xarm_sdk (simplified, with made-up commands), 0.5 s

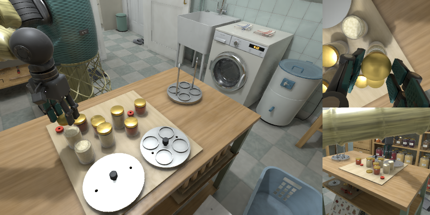R 679 -454 160, 0 0 -100, -92 -40 0, 51. Base. Camera 1171 -624 565, -41 64 -65, 82 57 3
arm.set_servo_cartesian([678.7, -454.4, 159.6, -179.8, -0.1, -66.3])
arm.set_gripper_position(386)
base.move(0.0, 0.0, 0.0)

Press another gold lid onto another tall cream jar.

arm.set_servo_cartesian([679.0, -455.2, 117.9, -179.8, 0.0, -66.3])
arm.set_gripper_position(327)
base.move(0.1, 0.0, 0.0)
